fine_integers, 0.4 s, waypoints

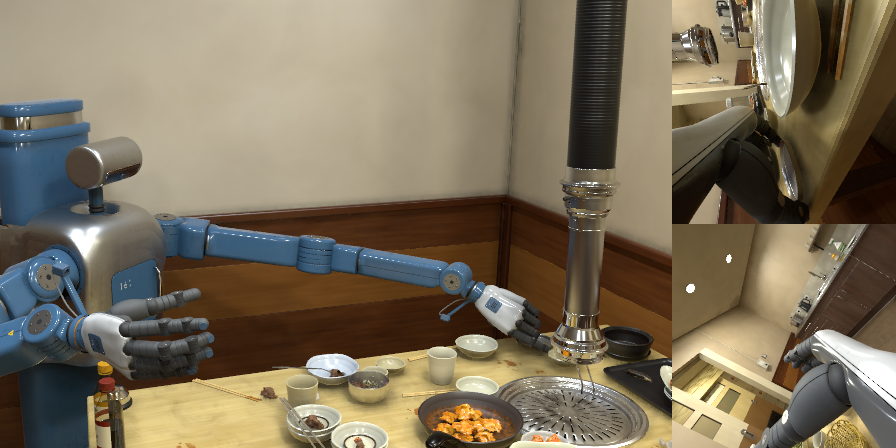R 795 -555 1119, 74 64 18, 65 -76 -1, 136, tips 21 -16 175, 30 148 177, 6 149 178, -18 150 173, -40 147 146. L 1157 514 736, 59 56 -59, -69 72 -1, 71, tips 21 -4 177, 21 -130 178, 9 -62 105, -14 -57 93, -30 -56 84. Camera 1516 -1499 1568, -42 87 -25, 90 44 1
79506,-55532,111936,-16174,-5956,-19377,13630,2127,-1552,17526,2992,14846,17697,565,14917,17794,-1777,14972,17268,-3986,14703,14586,115726,51366,73573,-8340,20671,4142,7097,2091,-374,17671,2123,-13044,17834,850,-6159,10525,-1405,-5738,9346,-3012,-5558,8423

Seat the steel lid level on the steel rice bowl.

79512,-55532,111931,-16176,-5956,-19374,13630,2120,-1548,17527,2995,14843,17699,560,14914,17795,-1782,14968,17270,-3989,14700,14588,115726,51371,73567,-8345,20670,4137,5360,2191,-1674,17771,2180,-11691,17853,952,-6169,9688,-1399,-5731,8646,-2926,-5666,7769
